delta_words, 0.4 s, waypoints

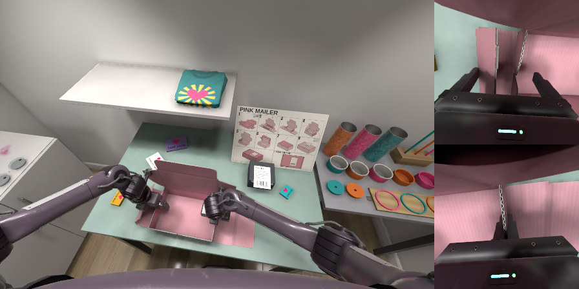R 0 820 256, 3 99 17, 98 0 -21, 3. L -269 777 286, 5 100 7, 98 -3 -20, 110. Base. Camera 836, 0 78 62, 100 0 0

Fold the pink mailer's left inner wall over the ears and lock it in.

R right 2 down 14 tipaway 0 open 1 L right 42 up 33 near 7 tipright 1 B500500500
